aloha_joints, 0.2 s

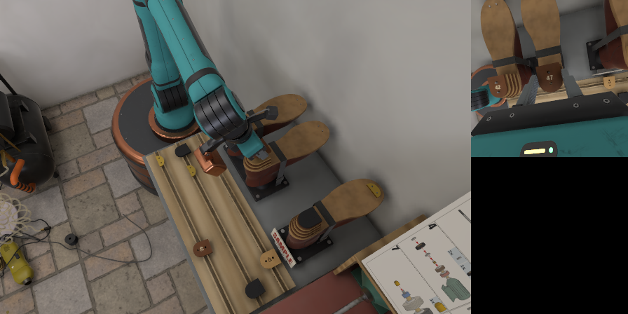R joints 13 0 98 27 84 83, 662 -33 996, 7 44 -89, 99 -16 0, 47. Camera 982 -348 1707, -40 31 -86, 61 79 0
[0.220, 0.003, 1.715, 0.465, 1.460, 1.450, 0.43]

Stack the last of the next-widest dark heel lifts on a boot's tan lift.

[0.221, -0.001, 1.725, 0.471, 1.443, 1.449, 0.34]
